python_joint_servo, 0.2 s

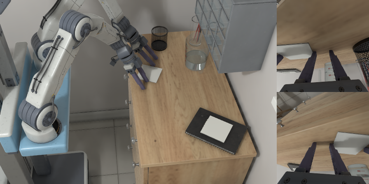R joints -47 40 101 -46 41 108, 691 94 15, 44 -22 -87, 42 91 -1, 40. L joints 20 33 125 109 29 -148, 756 242 16, 61 -27 -75, 41 91 1, 39. Torso joints 749. Camera 551 -1013 1138, 7 68 -73, 99 -11 -1
right.servo_j([-0.827, 0.692, 1.758, -0.803, 0.708, 1.886])
right.gripper.move(0.040)
left.servo_j([0.354, 0.577, 2.182, 1.911, 0.509, -2.590])
left.gripper.move(0.039)
torso.move(0.749)

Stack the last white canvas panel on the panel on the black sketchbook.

right.servo_j([-0.852, 0.719, 1.784, -0.998, 0.764, 2.139])
right.gripper.move(0.041)
left.servo_j([0.348, 0.641, 2.175, 2.000, 0.664, -2.740])
left.gripper.move(0.040)
